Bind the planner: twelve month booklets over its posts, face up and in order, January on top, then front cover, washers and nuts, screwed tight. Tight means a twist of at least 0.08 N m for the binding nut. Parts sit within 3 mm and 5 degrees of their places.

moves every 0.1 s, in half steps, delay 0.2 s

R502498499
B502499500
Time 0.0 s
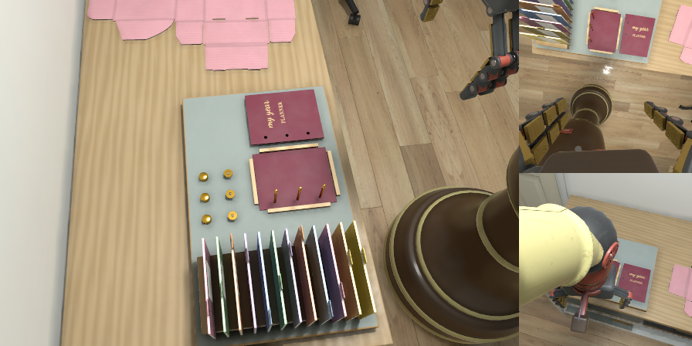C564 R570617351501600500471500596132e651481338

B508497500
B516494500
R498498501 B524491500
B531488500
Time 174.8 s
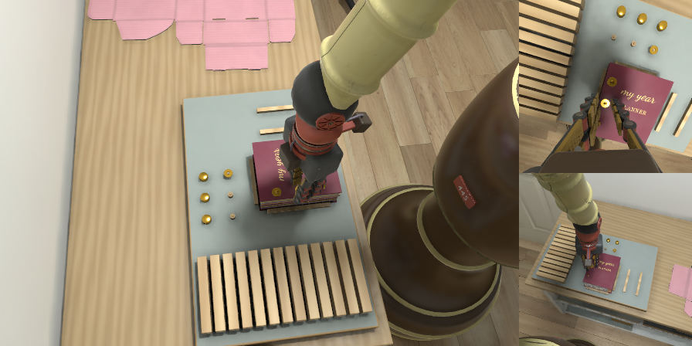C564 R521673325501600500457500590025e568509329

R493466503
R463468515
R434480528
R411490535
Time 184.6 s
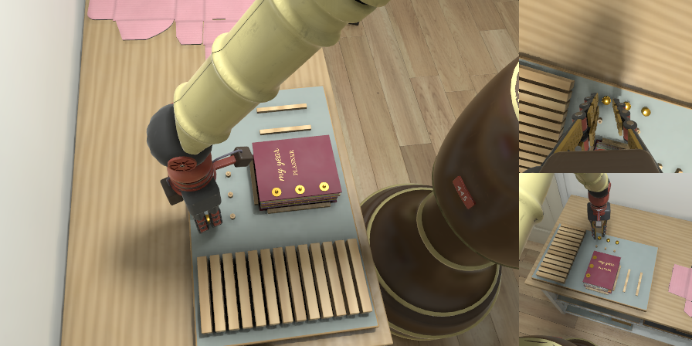C564 R477681314501600499457501590027e546532324

R501520502
R503510501
R502500499
hold
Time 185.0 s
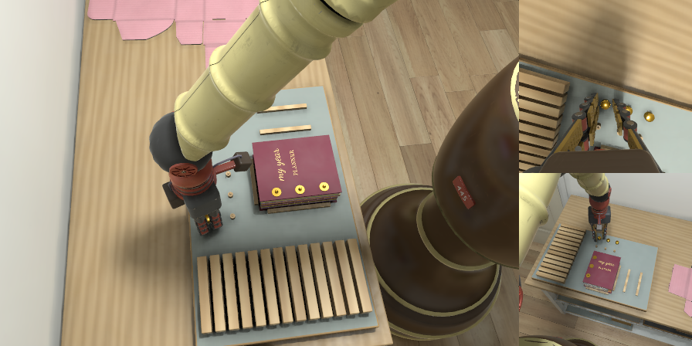C564 R477686314501600499457501590026e544535324

R503498501500500500484
hold
hold
hold
hold
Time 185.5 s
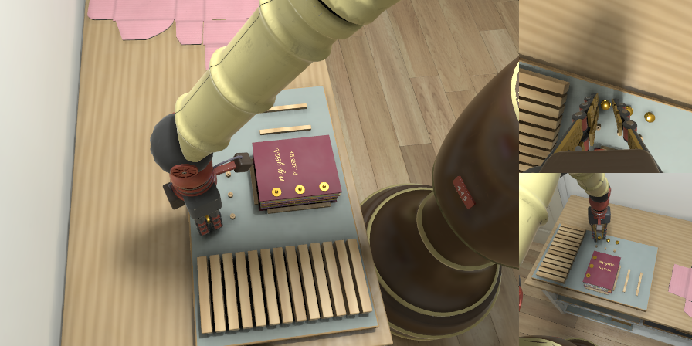C564 R477686314501600499457501590024e544536324

hold
R502492499
R502478499500500500494
R500458500
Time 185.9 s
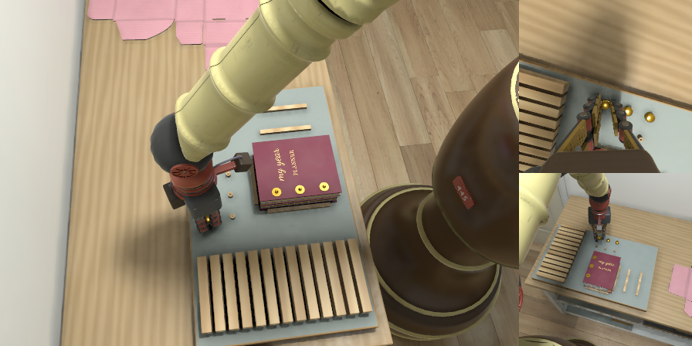C564 R477686314501600499457501590016e544535324

R501432502
R508418503
R532426508
R561450516
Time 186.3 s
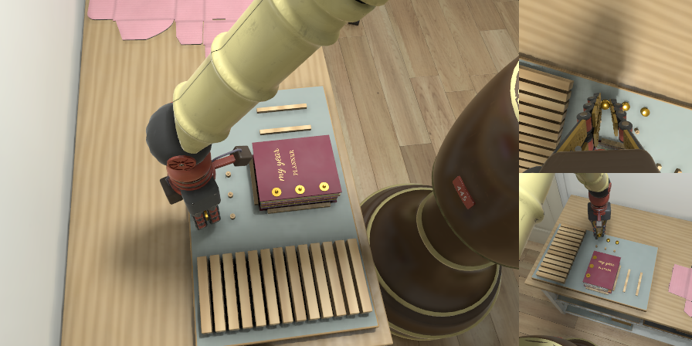C564 R477676314500600499457501590016e549527324

R582476520
R590492523
R590500523
R582500520
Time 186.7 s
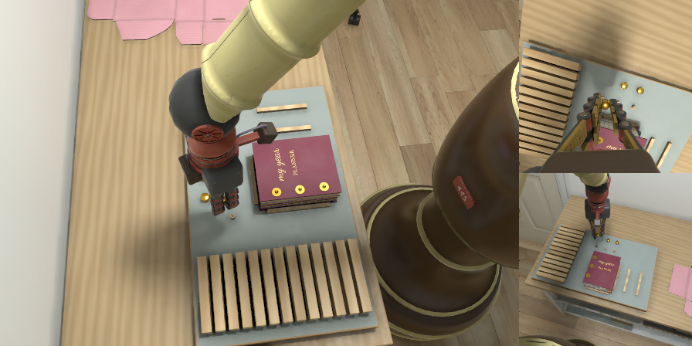C564 R490667318500600499457501590016e558515327

R563500515
R543500510
R522498506
hold
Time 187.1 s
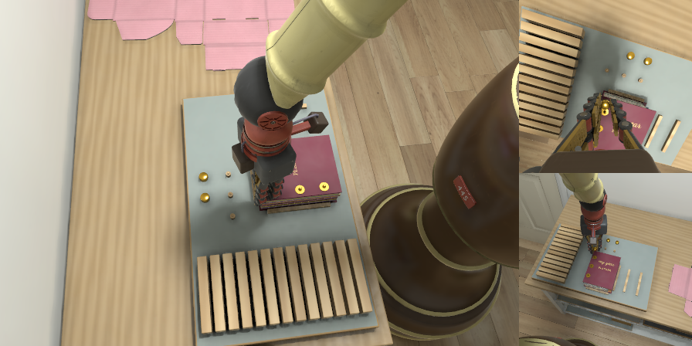C564 R506668322500600499457501590016e564510328

hold
hold
R509500505
R516504508501500502500
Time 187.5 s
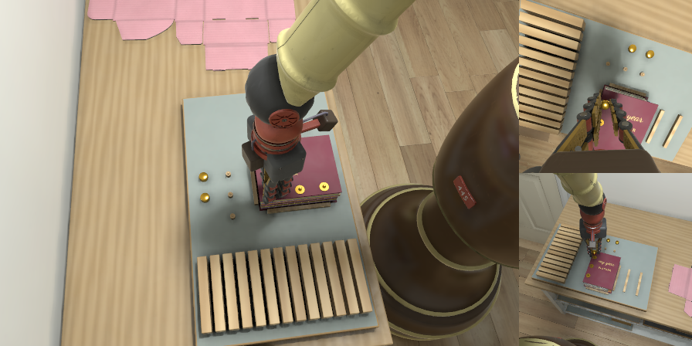C564 R507668322501600499457501590016e564510328

R516508508
R510510504
R503510503
R503510501
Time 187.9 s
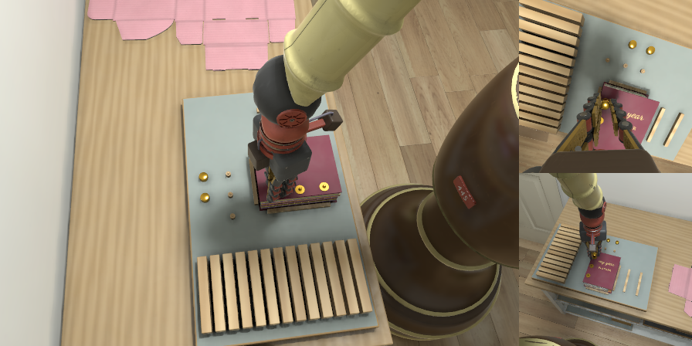C564 R510670323500600500457500590016e564511329

hold
R503500501
hold
hold
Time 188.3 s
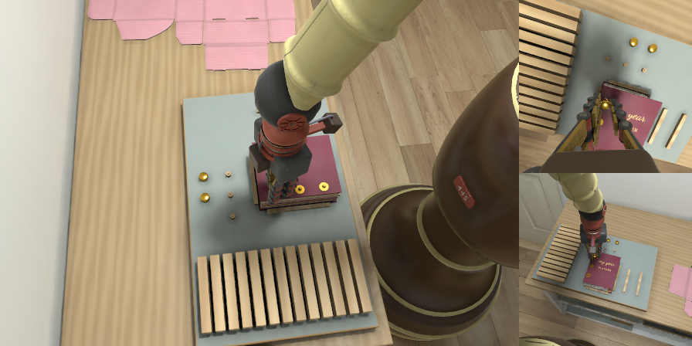C564 R510672323500600500457500590016e564512329

R503498501500544500500
R503498501500590500500
R504498498500608500500
R504498498500610500500
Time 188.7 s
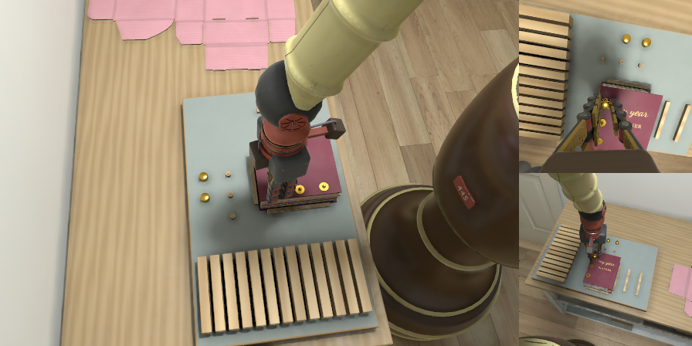C564 R510672323500600500488500599016e564512329

R504498498500610500500
R502498499500610500500
R502498499498610501500
R502498499498610501500
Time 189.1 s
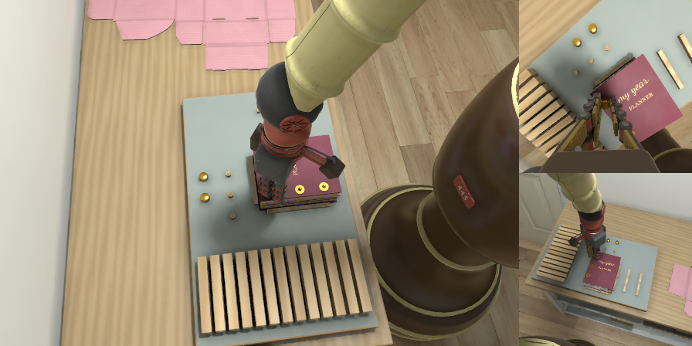C564 R510672323500600501565499576016e564512328

R501498497498610501500
R501498497500610500500
R501498497500610500500
R501498497498610501500
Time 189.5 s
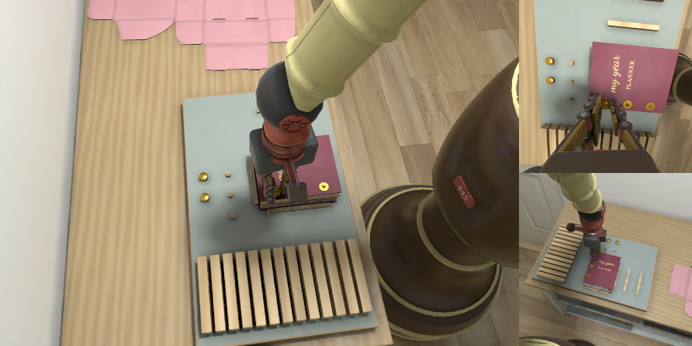C564 R510672323500600500600500504016e564512328

R499498498498610501500
R499498498500610500510
R499498498500610500508
R500498500498602501500
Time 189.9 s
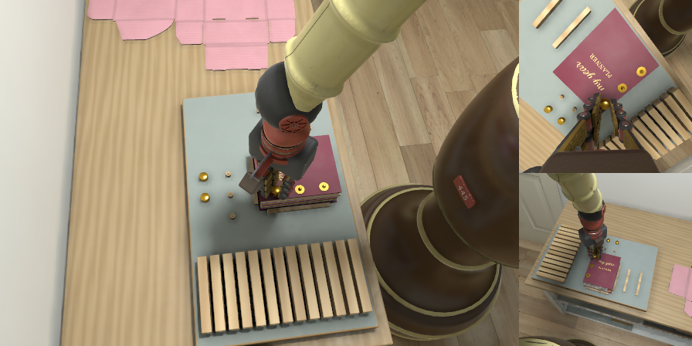C564 R510672323501600500570500429016e564512328

R500498500498564501500
R502498499500524500500
hold
hold
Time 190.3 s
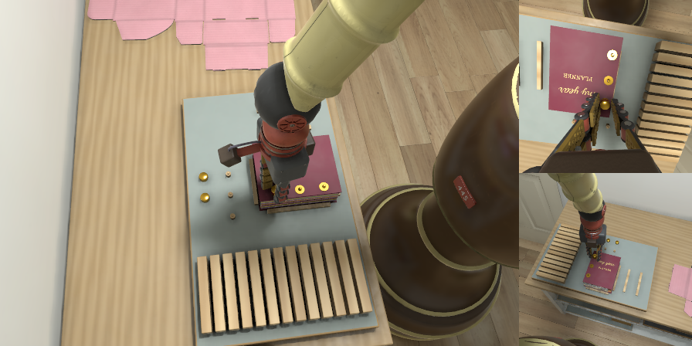C564 R510672323501600500528500404024e564512328

hold
hold
R501498502500454500500
R501498502501408502500
R502496499501390502500
